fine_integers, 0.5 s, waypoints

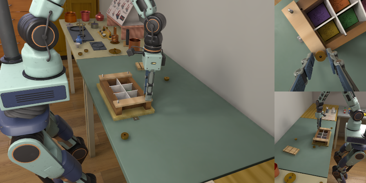R 406 -115 90, -1 0 -100, 30 96 0, 36. Base. Camera 39 -813 564, 36 78 -51, 92 -38 6
40628,-11510,9012,-4692,-30992,42,3632,0,0,0

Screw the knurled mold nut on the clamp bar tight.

40617,-11515,8951,4971,-30973,-57,3635,5,1,1
